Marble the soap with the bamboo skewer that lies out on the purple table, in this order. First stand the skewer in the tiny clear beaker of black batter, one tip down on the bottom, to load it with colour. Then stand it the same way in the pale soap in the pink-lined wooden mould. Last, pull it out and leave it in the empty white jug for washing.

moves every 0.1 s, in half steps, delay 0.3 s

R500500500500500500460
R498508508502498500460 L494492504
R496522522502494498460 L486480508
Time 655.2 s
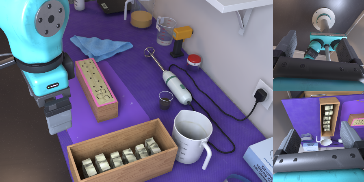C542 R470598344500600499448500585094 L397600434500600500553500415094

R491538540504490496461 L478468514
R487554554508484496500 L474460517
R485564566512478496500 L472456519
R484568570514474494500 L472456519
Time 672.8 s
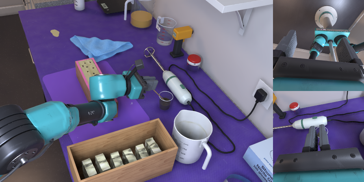C542 R530668444588524541543500410004 L383580442500600500553500415094

hold
R500490500500500502500
R500474500498498506500
R498456498496498510500
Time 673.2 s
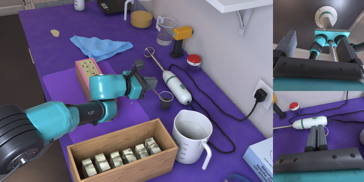C542 R530668444588524541543500410002 L383580442500600500553500415094

R494446494496500510500
R486440492496500508500
R480434492
R468428495496500506500
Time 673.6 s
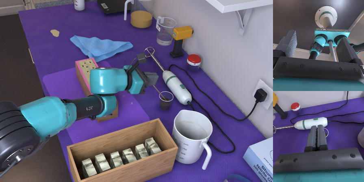C542 R530660443586530542543500410002 L383580442500600500553500415094

R452428503494500512500
R434440519492502518500
R417458532489502524500
R407470544487502528500
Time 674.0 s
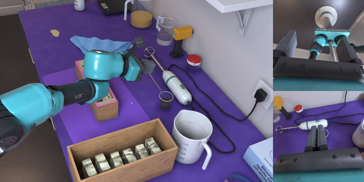C542 R523645443584536541544500410002 L383580442500600500553500415094

R403478548485502528500
R401484550485502528500
R405488548485502528500
R411496546487502528500
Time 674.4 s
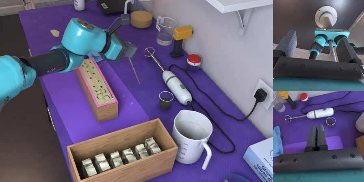C542 R504637451576555536543501410002 L383580442500600500553500415094

R419504542487500524500
R439514531492500518500
R464522519496502512500
R482520510498502506500
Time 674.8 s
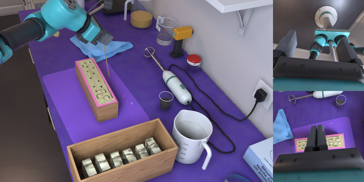C542 R486636460565570531542500409002 L383580442500600500553500415094

R492510504498500502500
hold
R502500500
hold
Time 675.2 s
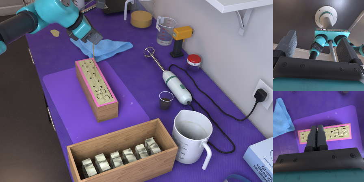C542 R479640464560575528542500409002 L383580442500600500553500415094

R502508500
R504520500
R506536500
R504548500
R502554500
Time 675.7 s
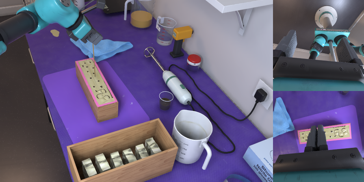C542 R479641464560575527542500409002 L383580442500600500553500415094

R502556500
R502552500
R500544500
R500534500
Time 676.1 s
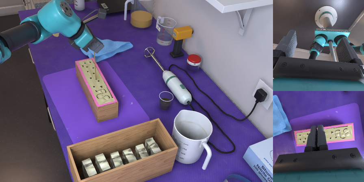C542 R480650464560575527542500409002 L383580442500600500553500415094

R500524500
R500516500
hold
R500502500
